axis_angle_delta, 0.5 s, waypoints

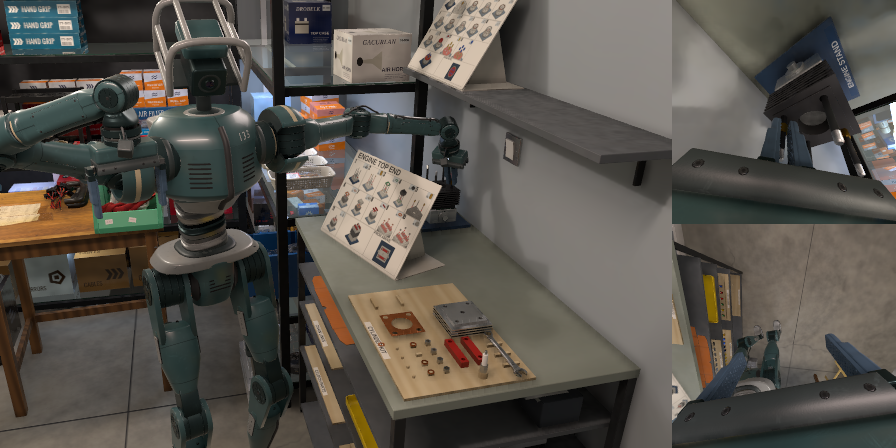R 360 -299 418, 0 0 -100, 0 -100 0, 110. L 73 859 163, -12 31 -94, -93 -37 0, 11. Base. Camera 1453 -595 842, -75 53 -40, 57 82 1

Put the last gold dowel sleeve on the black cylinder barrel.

right position: 0.0 0.0 0.0
left position: 0.0 0.1 -1.1; rotation: 0.93 0.36 0.00 0.1; gripper: 0.9
base: 0.0 0.0 0.0
